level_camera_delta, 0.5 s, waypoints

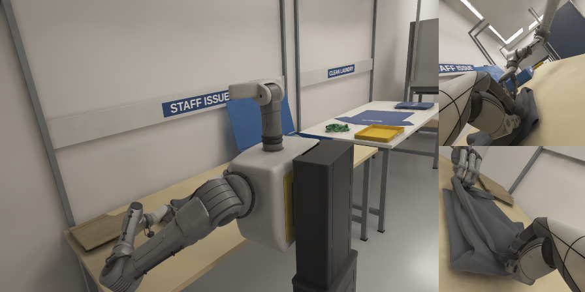R -119 718 1398, -28 96 1, -96 -28 3, 0, tips 19 50 130, 24 65 135, 6 61 134, -11 59 131. L -276 709 1180, 44 77 47, -53 64 -56, 0, tips 18 -46 133, 23 -61 135, 6 -62 136, -11 -55 131. Base. Camera 1549, -3 29 96, 99 11 0

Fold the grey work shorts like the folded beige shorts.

R489466501500500493500t501516493i498483494m500495497r500500500 L500500500500500500500t502478490i499516494m499509496r500500500 B500500500
